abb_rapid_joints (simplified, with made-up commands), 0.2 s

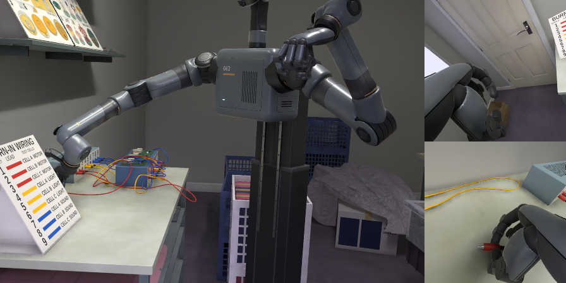R joints 53 46 -68 50 -139 72 -43, 646 -402 848, 33 -2 -94, -22 -97 -6, 0, tips 16 34 107, 25 54 109, 6 45 64, -14 43 57. L joints -7 57 56 136 81 -99 13, 393 440 1296, 20 -2 -98, -97 11 -20, 10, tips 18 -28 107, 26 -65 109, 6 -44 75, -13 -40 67. Torso joints 768. Base. Camera 1235 1110 1307, -66 -74 -16, -75 66 4
T_ROB_R: MoveAbsJ [52.9,45.9,-68.1,49.9,-139.2,72.2,-42.6], v10, fine, tool0;
T_ROB_R: g_MoveTo 0.0;
T_ROB_R: Set_thumb [16.1,33.7,107.0];
T_ROB_R: Set_index [24.6,54.2,108.8];
T_ROB_R: Set_middle [5.6,45.0,63.6];
T_ROB_R: Set_ring [-13.6,42.8,56.6];
T_ROB_L: MoveAbsJ [-7.1,56.6,56.2,136.3,80.8,-98.9,12.6], v10, fine, tool0;
T_ROB_L: g_MoveTo 10.1;
T_ROB_L: Set_thumb [17.6,-27.7,107.3];
T_ROB_L: Set_index [25.6,-64.8,108.7];
T_ROB_L: Set_middle [5.6,-43.9,74.6];
T_ROB_L: Set_ring [-13.1,-39.7,66.9];
Set_torso [767.9];
Set_base [0.0,0.0,0.0];

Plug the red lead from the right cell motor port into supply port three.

T_ROB_R: MoveAbsJ [54.1,52.8,-67.1,60.4,-136.3,80.5,-36.9], v300, fine, tool0;
T_ROB_R: Set_thumb [18.8,39.0,104.7];
T_ROB_R: Set_index [24.6,50.0,106.4];
T_ROB_R: Set_middle [5.6,45.0,63.5];
T_ROB_R: Set_ring [-13.3,42.2,57.0];
T_ROB_L: MoveAbsJ [-7.1,56.5,56.3,136.4,80.8,-99.0,12.7], v10, fine, tool0;
T_ROB_L: g_MoveTo 10.3;
T_ROB_L: Set_thumb [17.3,-28.1,106.7];
T_ROB_L: Set_index [25.5,-65.3,108.3];
T_ROB_L: Set_middle [5.6,-43.9,74.5];
T_ROB_L: Set_ring [-13.4,-40.5,66.4];
